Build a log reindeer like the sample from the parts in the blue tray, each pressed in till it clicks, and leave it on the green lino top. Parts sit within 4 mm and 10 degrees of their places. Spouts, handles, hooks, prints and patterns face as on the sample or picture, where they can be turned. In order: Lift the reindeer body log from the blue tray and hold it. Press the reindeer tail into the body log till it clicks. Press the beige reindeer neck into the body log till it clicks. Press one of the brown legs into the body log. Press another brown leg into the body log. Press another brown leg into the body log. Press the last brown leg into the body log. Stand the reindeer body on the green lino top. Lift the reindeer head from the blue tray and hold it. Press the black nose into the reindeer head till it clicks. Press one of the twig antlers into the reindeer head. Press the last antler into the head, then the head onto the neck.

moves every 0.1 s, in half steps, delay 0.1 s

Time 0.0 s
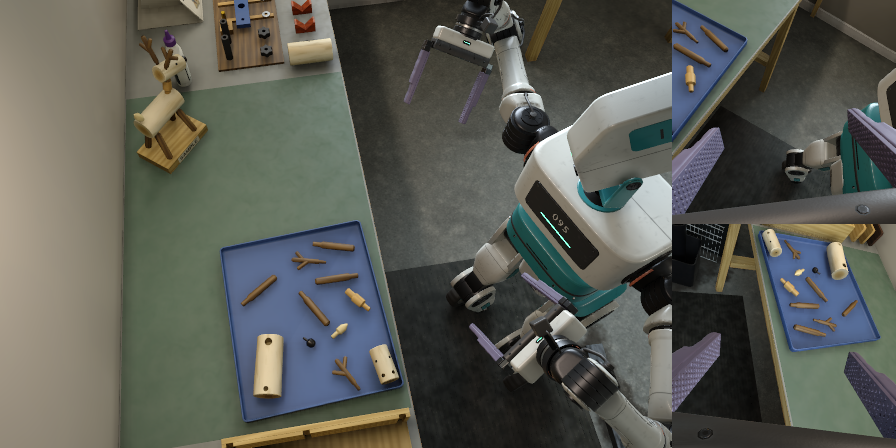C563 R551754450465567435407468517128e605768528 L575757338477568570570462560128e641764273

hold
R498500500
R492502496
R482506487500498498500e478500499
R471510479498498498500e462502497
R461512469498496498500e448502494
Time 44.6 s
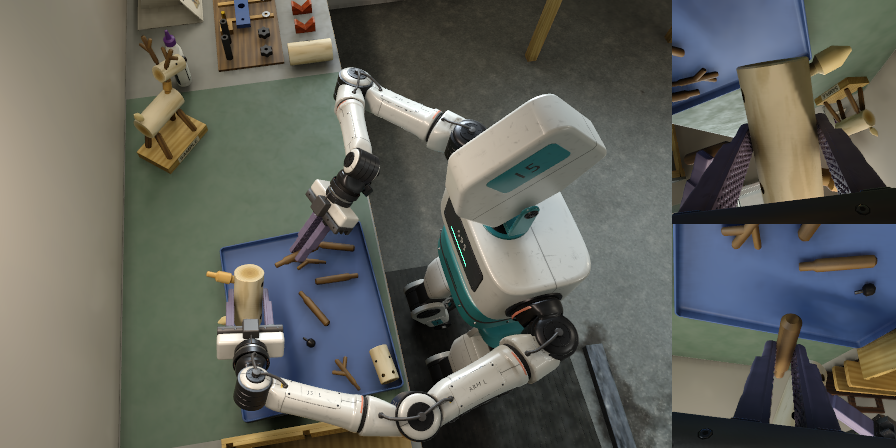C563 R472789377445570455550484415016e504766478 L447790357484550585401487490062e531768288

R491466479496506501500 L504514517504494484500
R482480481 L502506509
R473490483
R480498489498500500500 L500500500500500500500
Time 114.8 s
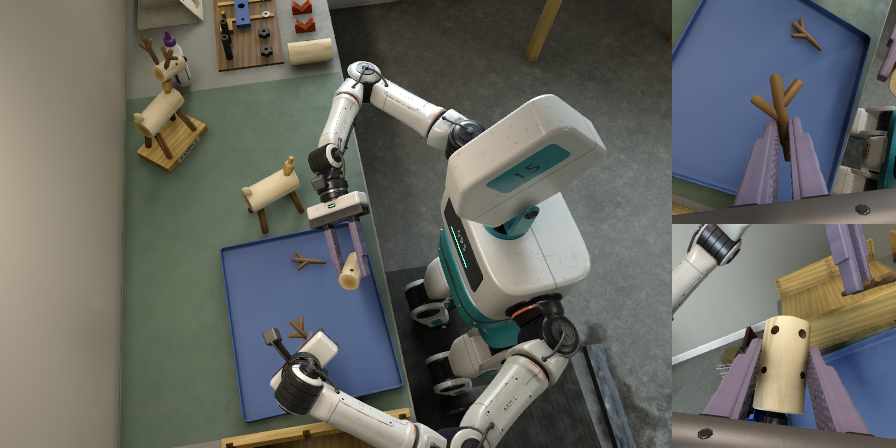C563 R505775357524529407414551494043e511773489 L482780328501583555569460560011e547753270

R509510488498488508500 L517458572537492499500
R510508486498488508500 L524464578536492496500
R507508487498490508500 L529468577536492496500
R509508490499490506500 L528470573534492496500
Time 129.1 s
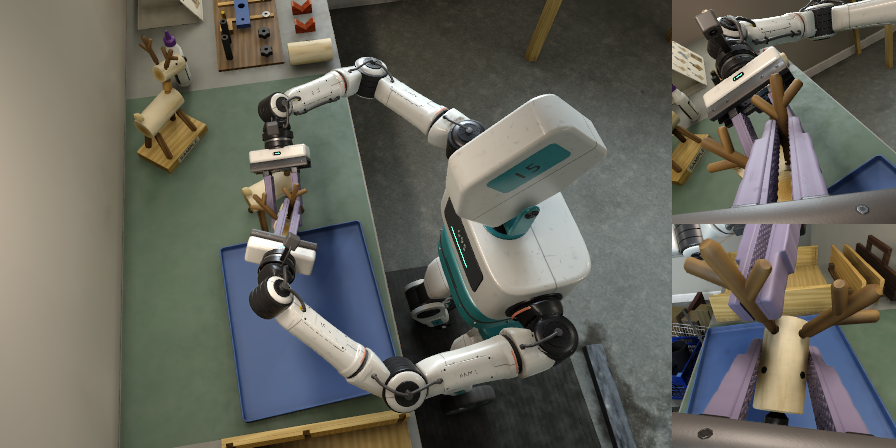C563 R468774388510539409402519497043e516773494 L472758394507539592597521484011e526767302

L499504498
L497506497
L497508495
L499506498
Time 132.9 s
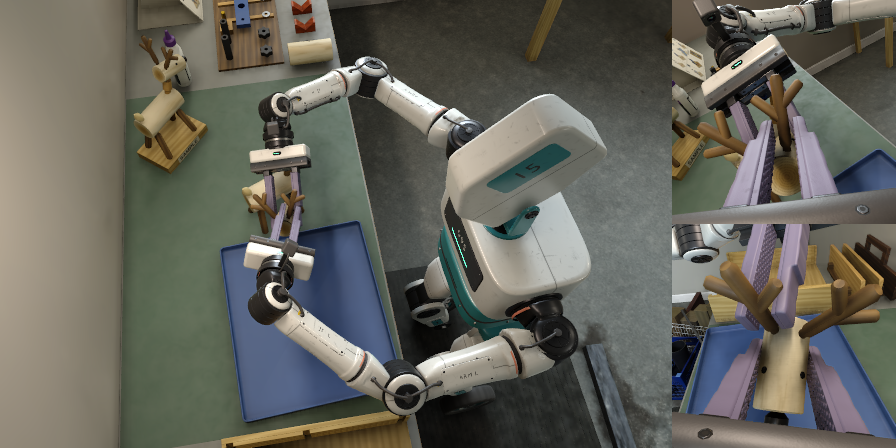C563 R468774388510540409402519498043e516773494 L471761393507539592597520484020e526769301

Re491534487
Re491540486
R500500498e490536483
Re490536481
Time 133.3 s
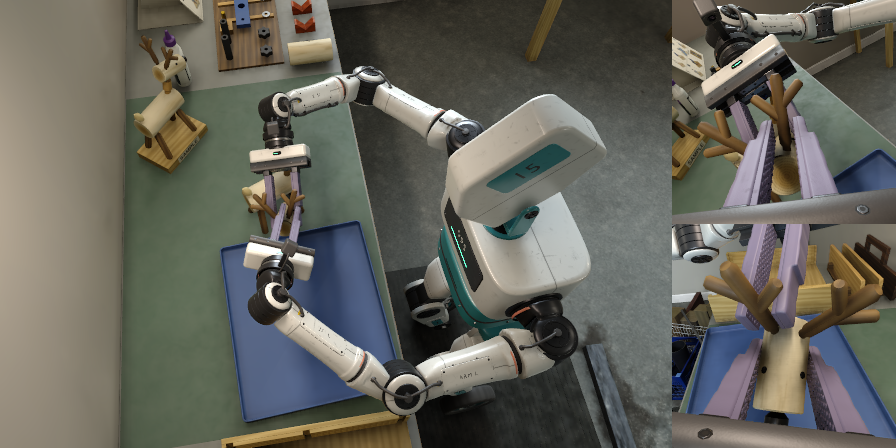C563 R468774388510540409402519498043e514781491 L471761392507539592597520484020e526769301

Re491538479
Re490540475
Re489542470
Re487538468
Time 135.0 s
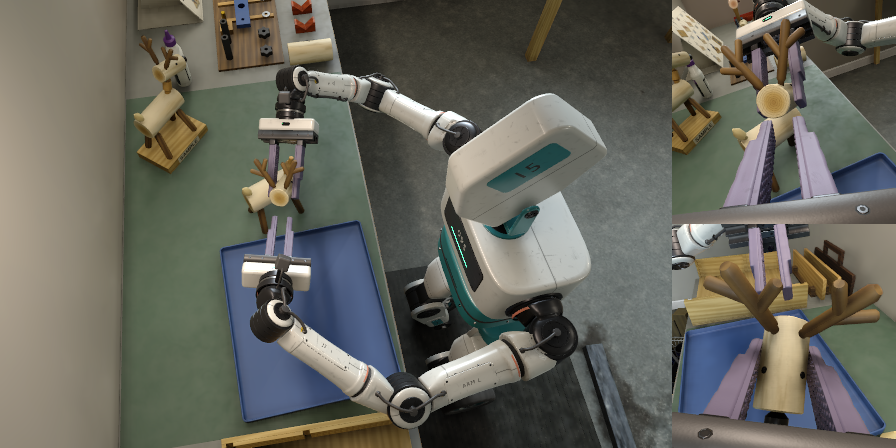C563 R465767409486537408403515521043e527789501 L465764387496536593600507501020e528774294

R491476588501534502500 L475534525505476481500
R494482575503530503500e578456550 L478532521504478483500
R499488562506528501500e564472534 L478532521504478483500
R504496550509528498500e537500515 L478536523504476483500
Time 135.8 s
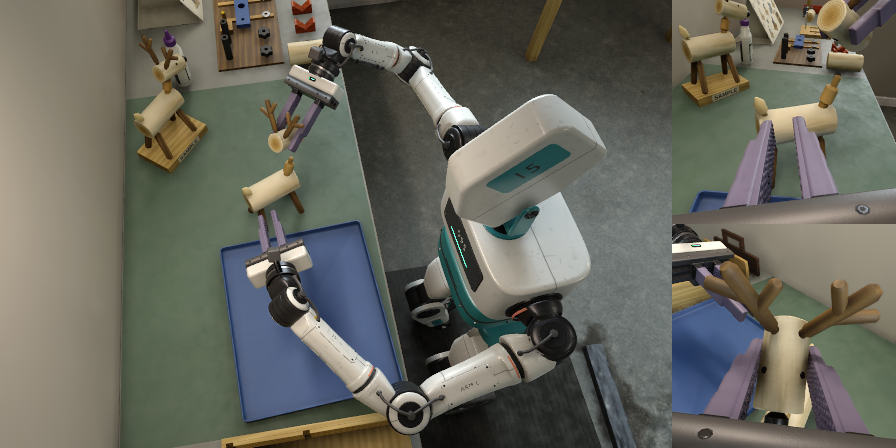C563 R465763436446546429424509564043e547785513 L455780398473535590591478536020e529781293

R519520513518530492500 L478536521505476481500
R520518511518526492500 L481532520504480483500
R517518508514522493500 L484526517503482486500
R510524502509516496500 L487520511502486490500
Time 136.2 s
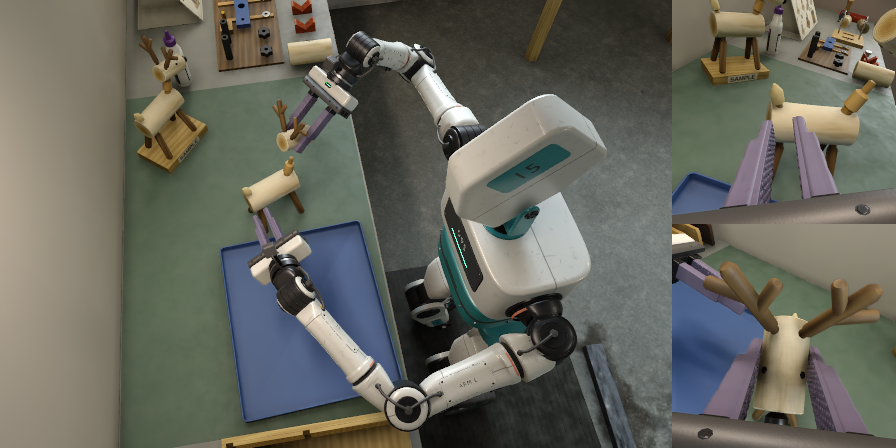C563 R469768439435557449440503580043e548781514 L451787403463536586580465549020e528780295

R502532499507510498500 L490512508501490494500
R497536495 L495506503
R493532494
R495518497
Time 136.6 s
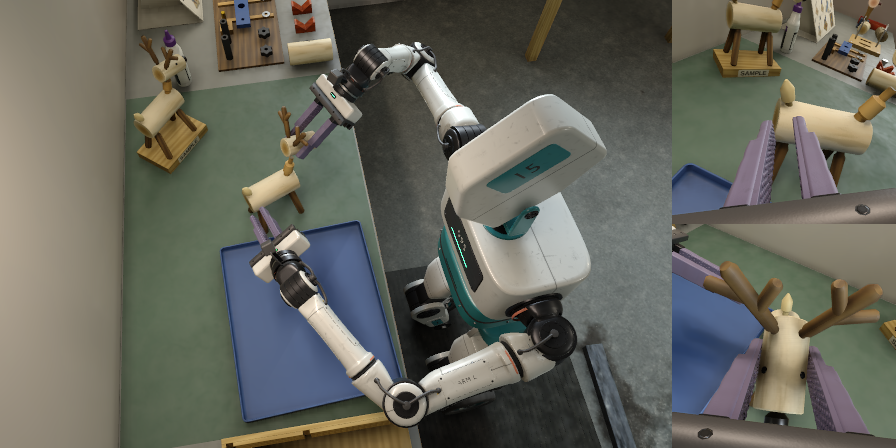C563 R469775438433560456445501584043e548784514 L449789404459537584575461554020e528780295

L500500500
hold
hold
hold
R500504500
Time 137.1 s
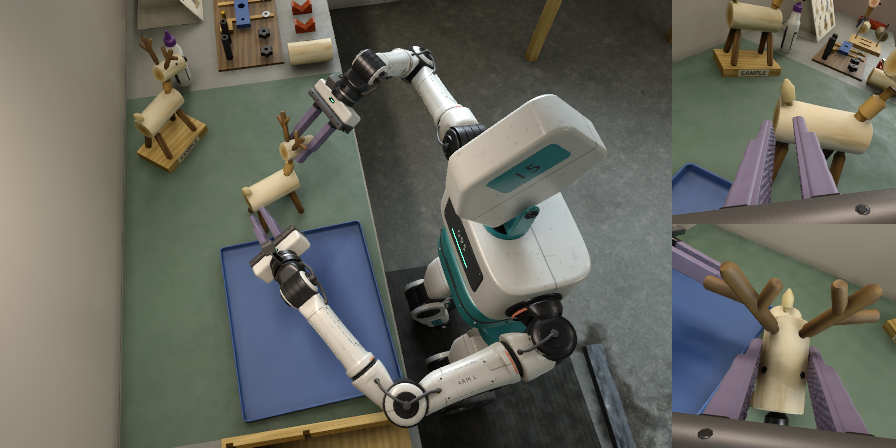C563 R469776438433560456445501584043e548784513 L449789404459537584575461554020e528780295

R499508498500502500500
R499508498
R498506500
R498504500
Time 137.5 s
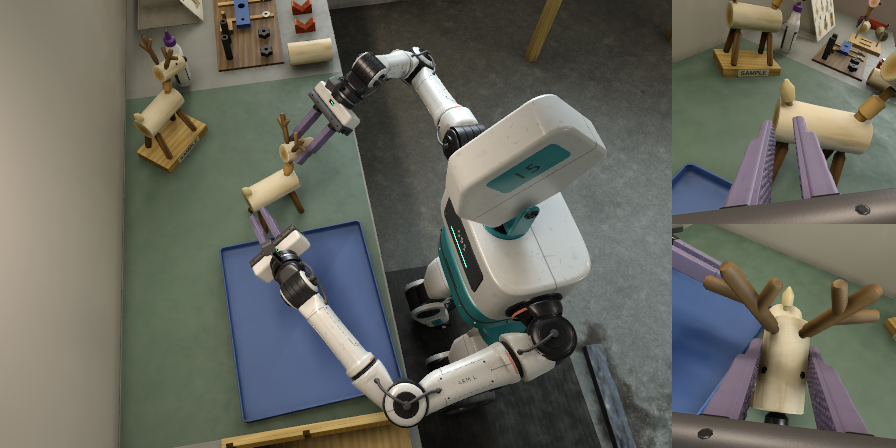C563 R468777438433560456446501584043e548785513 L449789404459537584575461554020e528780295

R498504500
R498506500
R499506498
R499504498
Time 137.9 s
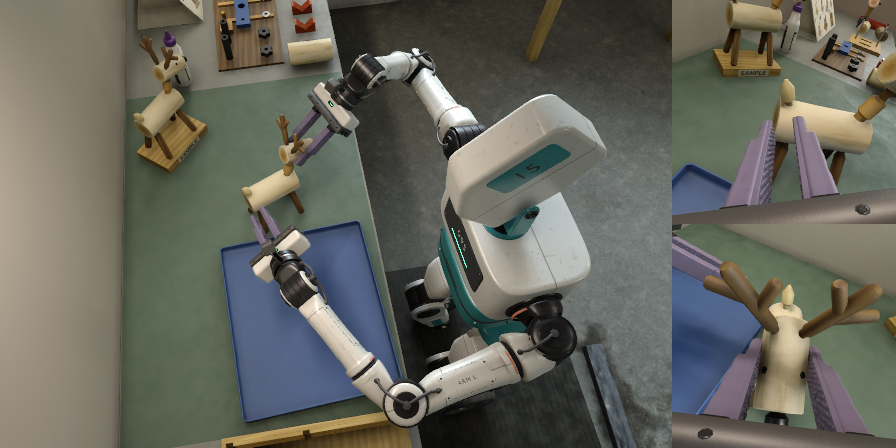C563 R468779438433560456446501584043e548786513 L449789404459537584575461554020e528780295

hold
hold
R498510500
R495522497500500498500
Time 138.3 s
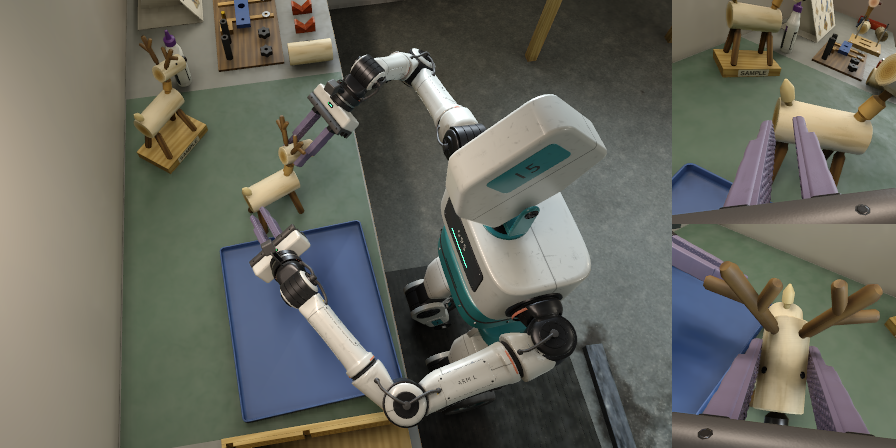C563 R468779438433560456446501584043e548786513 L449789404459537584575461554020e528780295

R495524495503500497500
R499522496503498495500
R499530496
R497536495502498490500
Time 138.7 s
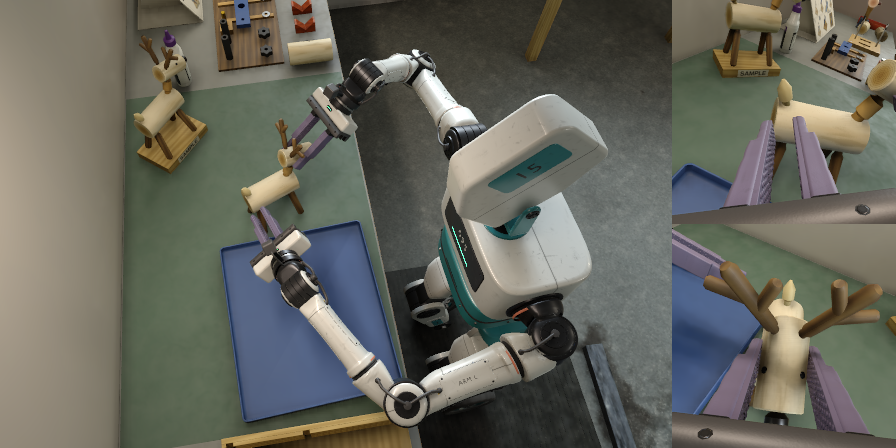C563 R467781437433560457446500584043e549787513 L449789404459537584575461554020e528780295

R499536496
L496504501499500498500
hold
L496502501
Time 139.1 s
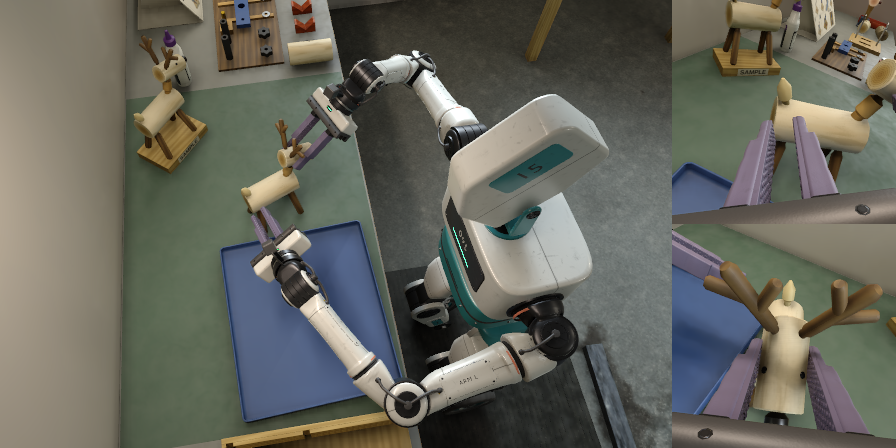C563 R467781437432560456446500584043e549788513 L450789404459537583575461554020e528779296

hold
R499526498504500493500
R499516498501500494500
R500508500501498496500
R500504500
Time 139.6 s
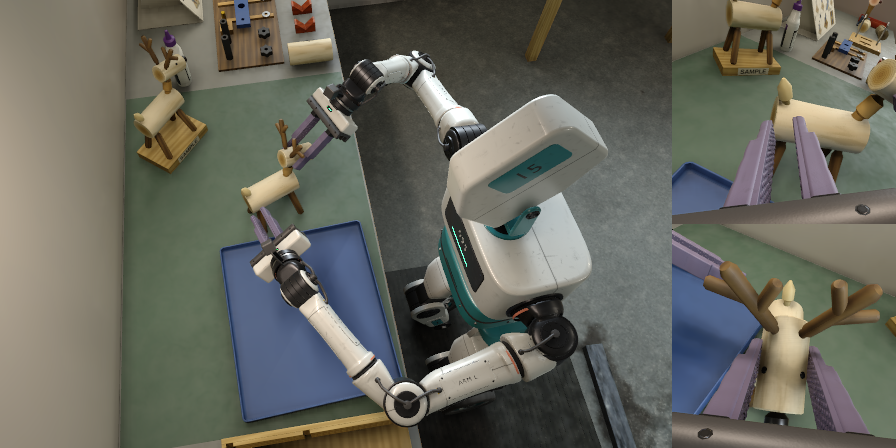C563 R467781437432560457446500584043e548788513 L449789404459537583575461554020e528779296

R500502500500500498500
hold
hold
R500502500500500500510 L500500500
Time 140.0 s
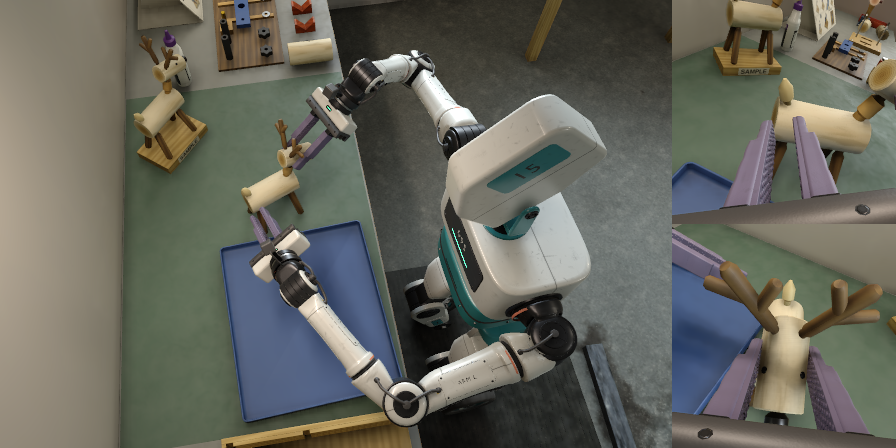C563 R467781437433560456446500584043e548788513 L449789404460538583575461554020e528779296

R500500500500500500509
hold
hold
hold
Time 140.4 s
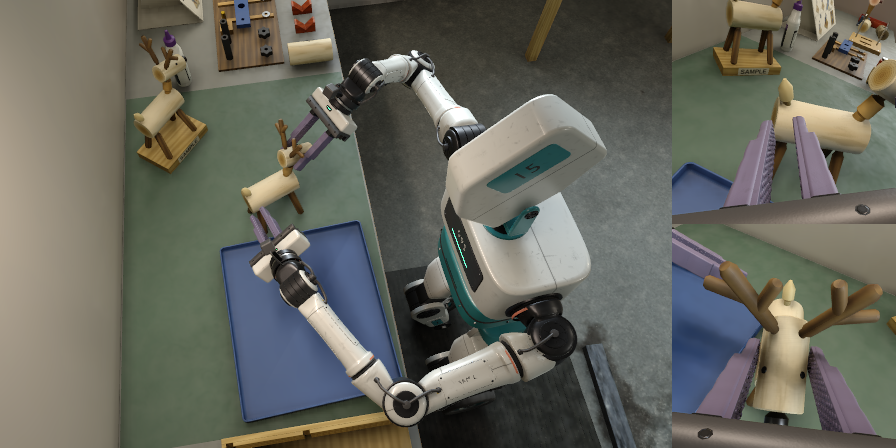C563 R467781437433560456446500584053e548788513 L449789404460538583575461554020e528779296

hold
hold
R513484507 L500500500500500500540
R523466516 L500500500500500500540
R530458520 L500500500500500500540
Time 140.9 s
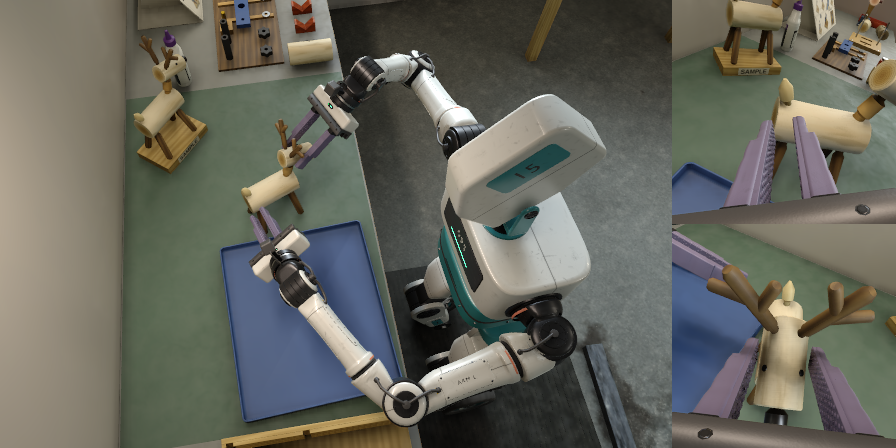C563 R469778439433560456446500584052e548788513 L449789404460538583575461554020e528779296

R534458521 L500500500500500500540
R541462524 L500502500500500500540
R545464525500500500518 L500500500500500500533
R542474523 L500500500
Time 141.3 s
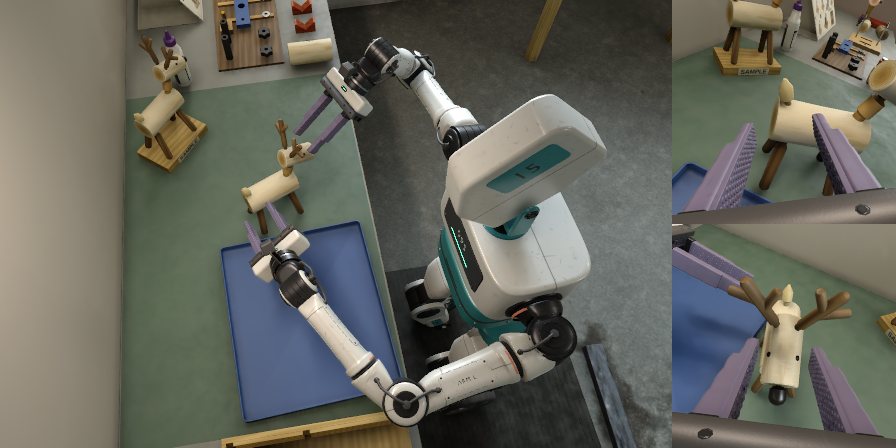C563 R478769444433560456446500584052e548788512 L449789404460538583575461554060e528779296

R531482518
R516490510
hold
R500500500
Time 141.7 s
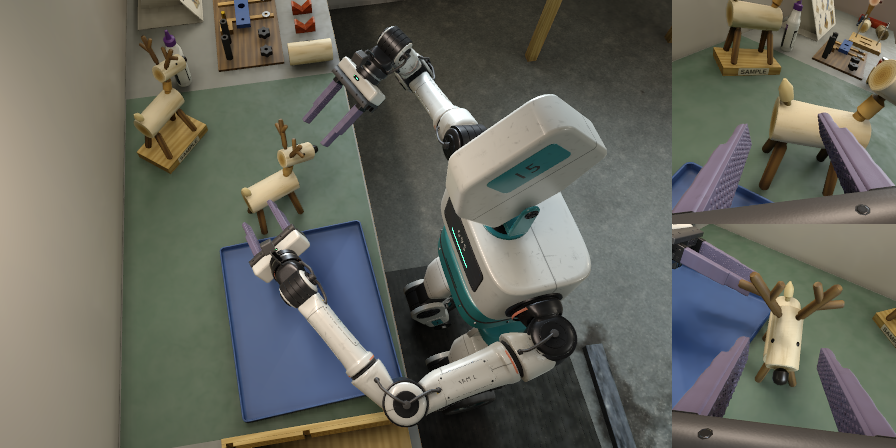C563 R482767446433560456446500584070e547789512 L449789404460538583575461554070e528779296

hold
hold
hold
hold
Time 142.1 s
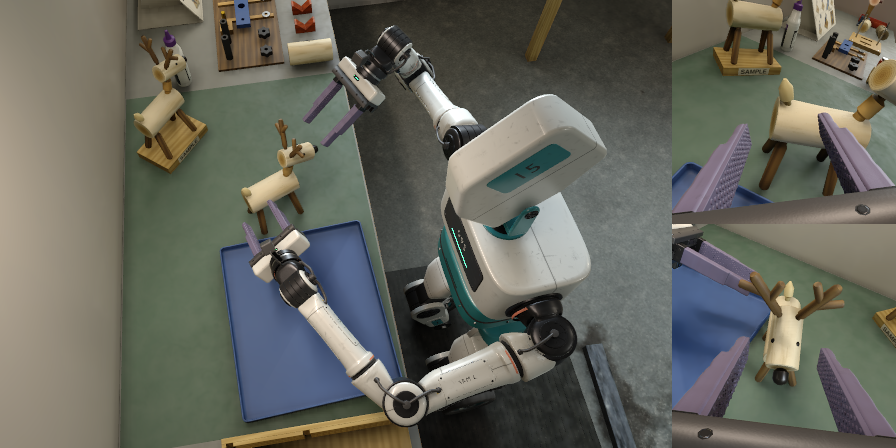C563 R482767446433560456446500584070e547789512 L449789404460538583575461554070e528779296

hold
hold
hold
hold
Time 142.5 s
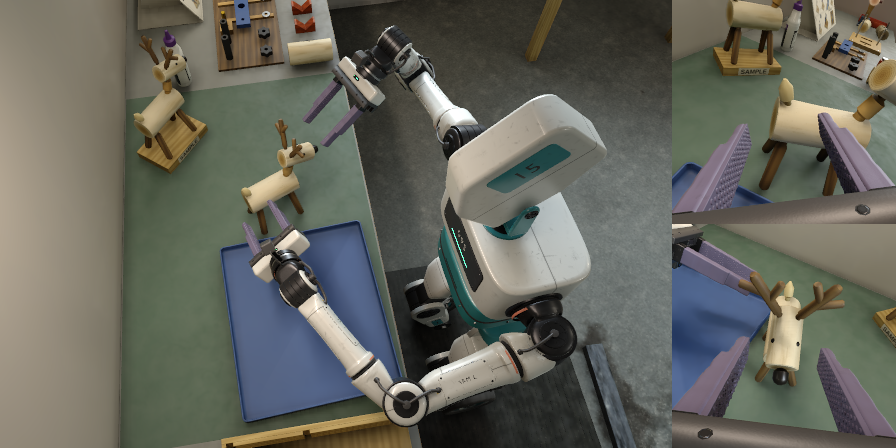C563 R482767446433560456446500584070e547789512 L449789404460538583575461554070e528779296

done
